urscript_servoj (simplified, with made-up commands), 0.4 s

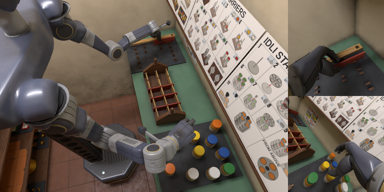R joints 5 16 32 108 45 -93 -55, 479 -264 242, 32 20 -93, 80 48 37, 71, tips 15 4 125, 23 90 126, 6 90 125, -10 40 66, -21 39 60. L joints 18 41 13 44 -39 -56 79, 597 517 67, 29 0 -96, 0 -100 0, 17, tips 15 -31 124, 24 -62 126, 6 -64 125, -10 -40 66, -21 -39 59. Torso joints 753. Base. Camera 308 -485 944, 6 52 -85, 97 -22 -6
right: servoj([0.0912, 0.2770, 0.5644, 1.8869, 0.7901, -1.6226, -0.9554])
right: rq_move(67)
right: set_thumb([0.015, 0.004, 0.125])
right: set_index([0.023, 0.090, 0.126])
right: set_middle([0.006, 0.090, 0.125])
right: set_ring([-0.010, 0.040, 0.066])
right: set_little([-0.021, 0.039, 0.060])
left: servoj([0.3188, 0.7105, 0.2305, 0.7681, -0.6886, -0.9713, 1.3832])
left: rq_move(209)
left: set_thumb([0.015, -0.031, 0.124])
left: set_index([0.024, -0.062, 0.126])
left: set_middle([0.006, -0.064, 0.125])
left: set_ring([-0.010, -0.040, 0.066])
left: set_little([-0.021, -0.039, 0.059])
set_torso([0.753])
set_base([0.000, 0.000, 0.0000])

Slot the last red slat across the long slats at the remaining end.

right: rq_move(65)
right: set_thumb([0.015, 0.003, 0.125])
right: set_ring([-0.011, 0.040, 0.066])
right: set_little([-0.021, 0.039, 0.059])
left: servoj([0.3266, 0.7138, 0.2245, 0.7100, -0.7084, -0.9283, 1.4234])
left: rq_move(245)
left: set_thumb([0.015, -0.037, 0.124])
left: set_index([0.024, -0.053, 0.125])
left: set_middle([0.006, -0.058, 0.125])
left: set_ring([-0.010, -0.040, 0.067])
set_base([0.000, 0.000, -0.0001])
